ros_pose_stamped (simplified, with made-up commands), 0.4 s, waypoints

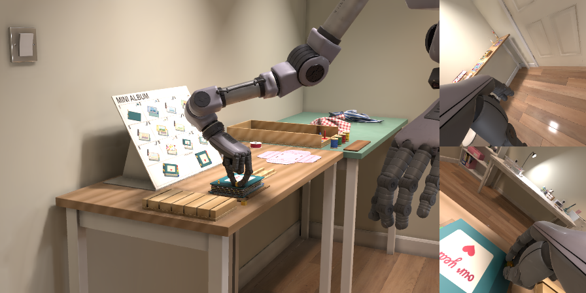R 341 -423 49, -3 4 -100, -58 81 5, 8, tips 15 35 124, 21 58 125, 5 57 125, -11 40 61, -27 38 55. L 593 425 239, 0 0 -100, -100 0 0, 96, tips 15 12 123, 26 -105 124, 5 -106 125, -16 -106 122, -40 -102 103. Base. Camera 1124 891 439, -47 -86 -19, -88 48 1
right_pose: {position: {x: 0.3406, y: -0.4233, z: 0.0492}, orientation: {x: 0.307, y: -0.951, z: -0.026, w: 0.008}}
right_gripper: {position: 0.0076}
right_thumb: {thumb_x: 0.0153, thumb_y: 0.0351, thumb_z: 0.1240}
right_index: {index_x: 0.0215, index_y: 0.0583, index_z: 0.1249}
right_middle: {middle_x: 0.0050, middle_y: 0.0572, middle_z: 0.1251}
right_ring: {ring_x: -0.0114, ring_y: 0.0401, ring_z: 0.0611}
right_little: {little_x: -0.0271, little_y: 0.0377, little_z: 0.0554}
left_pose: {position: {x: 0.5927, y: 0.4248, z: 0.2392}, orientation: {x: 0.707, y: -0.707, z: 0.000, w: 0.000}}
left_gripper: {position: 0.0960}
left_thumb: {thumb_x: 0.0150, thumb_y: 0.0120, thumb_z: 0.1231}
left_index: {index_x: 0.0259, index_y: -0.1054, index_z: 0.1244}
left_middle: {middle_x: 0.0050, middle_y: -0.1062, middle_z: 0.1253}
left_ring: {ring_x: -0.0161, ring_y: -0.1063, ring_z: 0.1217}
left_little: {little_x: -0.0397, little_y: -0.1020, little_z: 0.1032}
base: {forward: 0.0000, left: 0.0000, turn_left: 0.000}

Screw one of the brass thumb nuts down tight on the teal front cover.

right_pose: {position: {x: 0.3400, y: -0.4228, z: 0.0491}, orientation: {x: 0.251, y: -0.968, z: -0.026, w: 0.007}}
right_gripper: {position: 0.0000}
right_thumb: {thumb_x: 0.0163, thumb_y: 0.0440, thumb_z: 0.1215}
right_index: {index_x: 0.0215, index_y: 0.0539, index_z: 0.1233}
right_middle: {middle_x: 0.0050, middle_y: 0.0527, middle_z: 0.1232}
right_ring: {ring_x: -0.0114, ring_y: 0.0407, ring_z: 0.0575}
right_little: {little_x: -0.0271, little_y: 0.0382, little_z: 0.0532}
left_pose: {position: {x: 0.5927, y: 0.4249, z: 0.2391}, orientation: {x: 0.707, y: -0.707, z: 0.000, w: 0.000}}
base: {forward: 0.0000, left: -0.0003, turn_left: 0.000}
